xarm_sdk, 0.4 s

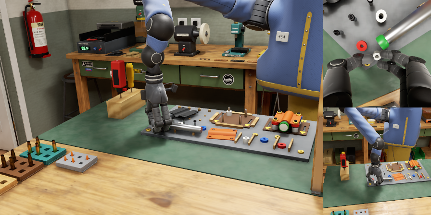R 816 -114 20, 0 -1 -100, 30 95 0, 10, tips 0 -19 158, 15 15 160, -15 10 159. Camera 1516 794 515, -59 -74 -34, -77 64 -6
arm.set_servo_cartesian([816.5, -113.9, 20.2, -179.7, 0.3, 162.5])
arm.set_gripper_position(54)
arm.move_thumb(0.0, -19.4, 158.5)
arm.move_index(15.2, 15.5, 160.2)
arm.move_middle(-15.2, 9.9, 159.5)

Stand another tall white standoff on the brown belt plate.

arm.set_servo_cartesian([816.6, -114.5, 25.5, -179.7, 0.3, 162.5])
arm.set_gripper_position(0)
arm.move_thumb(0.0, -14.4, 156.5)
arm.move_index(15.2, 9.9, 158.3)
arm.move_middle(-15.2, 7.9, 158.5)
